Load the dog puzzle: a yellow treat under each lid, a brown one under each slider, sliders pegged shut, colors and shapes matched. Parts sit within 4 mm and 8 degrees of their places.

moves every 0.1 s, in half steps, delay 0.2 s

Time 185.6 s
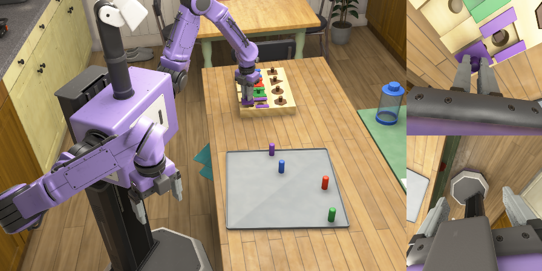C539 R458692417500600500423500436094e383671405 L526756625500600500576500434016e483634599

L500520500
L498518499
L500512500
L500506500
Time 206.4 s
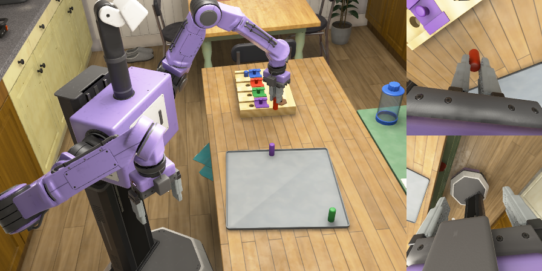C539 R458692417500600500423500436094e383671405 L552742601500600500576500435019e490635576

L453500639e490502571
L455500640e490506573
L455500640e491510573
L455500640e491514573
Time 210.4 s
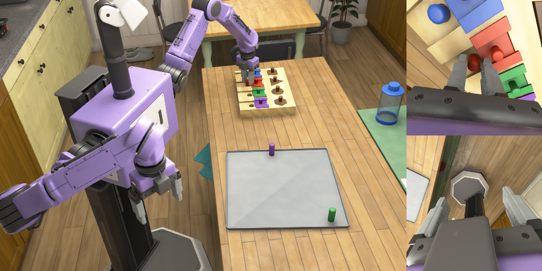C539 R458692418500600500423500436094e383671405 L530761667500600500575500434027e490649620

L526458399497496501500e503460428
L530476377496492503506
L534490365496486505500
L533498361494482504500
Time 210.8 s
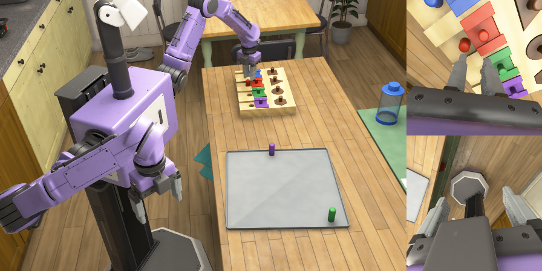C539 R458692418500600500423500436094e383671405 L532751659500600500576500435027e488642612

L532500358494478504500
L532500358493478505500
L533500358491478505500e516492425
L535502357491478505500e515496427
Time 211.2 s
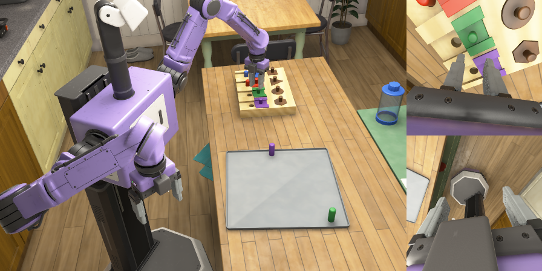C539 R458692418500600500423500436094e383671405 L538750636498600498582500442033e490638599

L535502357492476503500
L535502357492476503500
L534500359492478503500
L534500359492478503500
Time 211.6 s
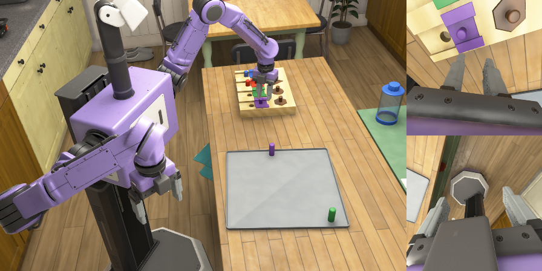C539 R458692417500600500423500436094e383671405 L544750612496600494588500453033e493637586

L537500358492478503500e508508437
L535500357490478502500e508512437
L536500355490478502500
L535500357490478502500
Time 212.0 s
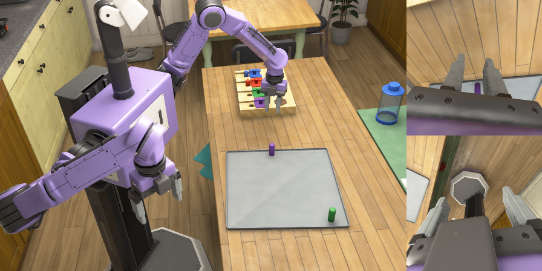C539 R458692418500600500423500436094e383671405 L549750589496599490594500465033e494638576

L537500358491476500500
L537500358491476500500
L538498356491478500500e508524442
L538498356491478500500e508528442
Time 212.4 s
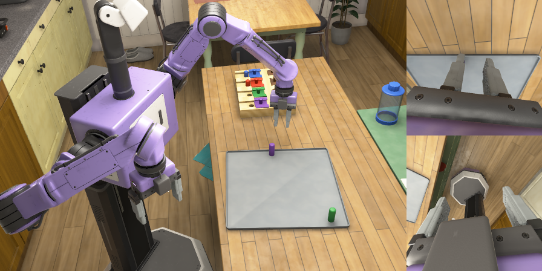C539 R458692417500600500423500436094e383671405 L555751565496599485597500478033e495640566

L538500356491478500500e510532443
L537500358491478500500e511536445
L539498359491478500500e510538447
L539498359491478500500e510542447
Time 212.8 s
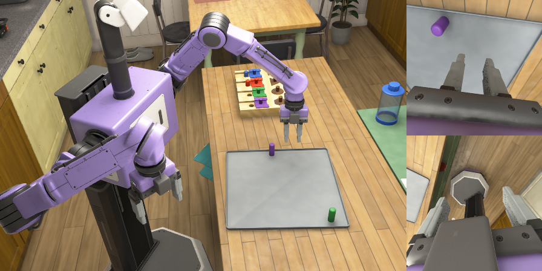C539 R458692417500600500423500436094e383671405 L561751541498598480600500491033e497645555

L537498358489476499500e512546448
L537500358490478497500e516550457
L538498356490478497500e520554463
L540498357492478498500e525560470
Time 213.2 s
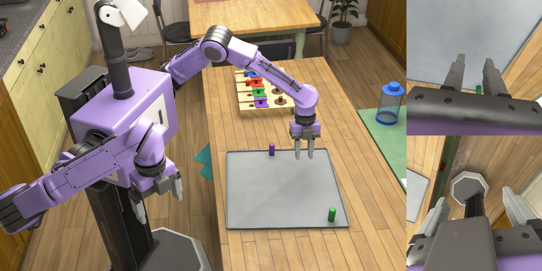C539 R458692417500600500423500436094e383671405 L568751518500597476600501503033e498652546

L541498358492476498500e530570470
L542500362491476496500
L540502371491476496500
L534504383491478496500
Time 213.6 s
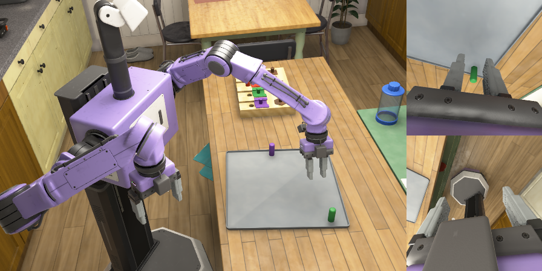C539 R458692417500600500423500436094e383671405 L574751493504596472599501516033e502662540

L526506408493480497500
L520508436493484497500
L515504465
hold
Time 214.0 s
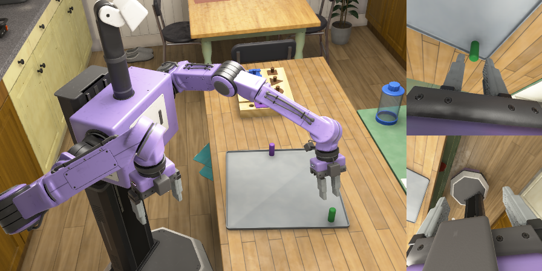C539 R458692417500600500423500436094e383671405 L579752473509595469596500529033e506677534

hold
hold
hold
hold
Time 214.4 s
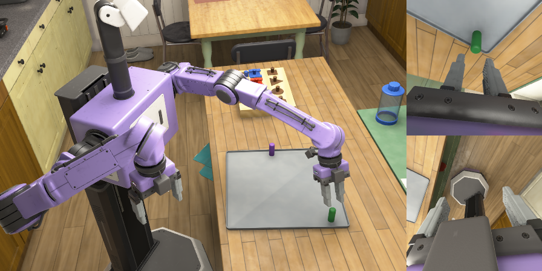C539 R458692417500600500423500436094e383671405 L581752469511594468595500533033e507683533

hold
hold
L502500501
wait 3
L500526500
L499548497
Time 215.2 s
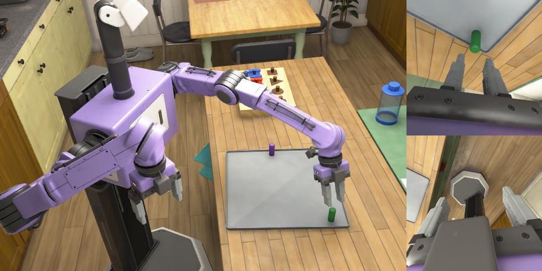C539 R458692417500600500423500436094e383671405 L581752469511594468595500533033e507683534

L499558497
L501548498
L500532500
L500520500
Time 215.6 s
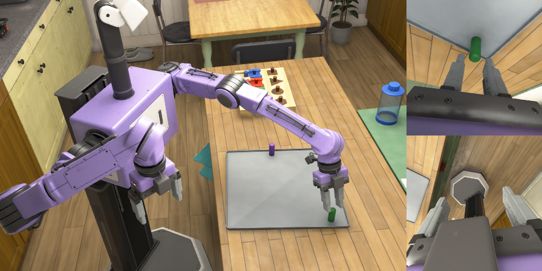C539 R458692417500600500423500436094e383671405 L581759468511594468595500533033e508686533

hold
hold
hold
L500500500500500500467
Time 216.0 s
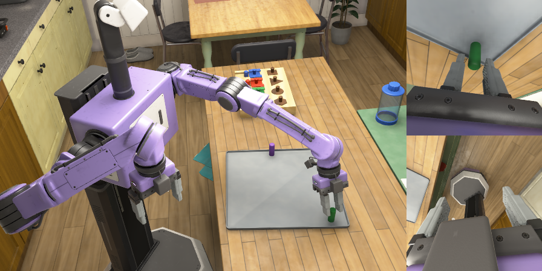C539 R458692417500600500423500436094e383671405 L581763468511594468595500533033e509689533

hold
hold
hold
hold
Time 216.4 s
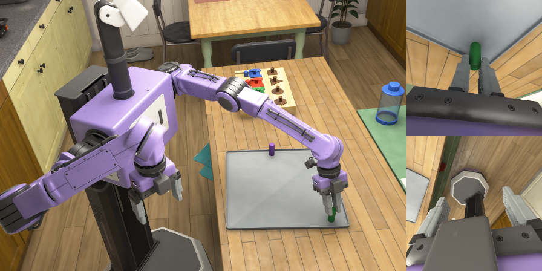C539 R458692417500600500423500436094e383671405 L581763468511594468595500533019e509689533

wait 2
L499476502
L498452508
L494422526
L486408549
L478412578
L469428603
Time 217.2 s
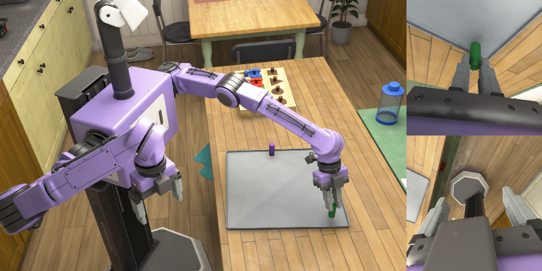C539 R458692417500600500423500436094e383671405 L581757470512594468595500533019e507683534

L463452620
L460470629
L460486634
L459494636
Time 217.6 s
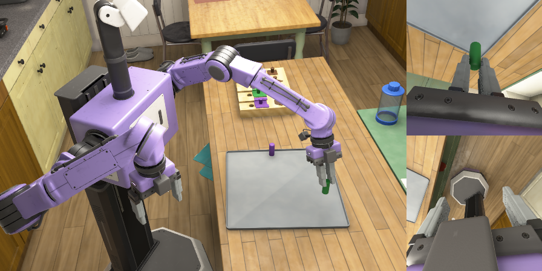C539 R458692417500600500423500436094e383671405 L577744484512594467594499533019e501661539

L459498636
L460500634
L462500635
L462502635
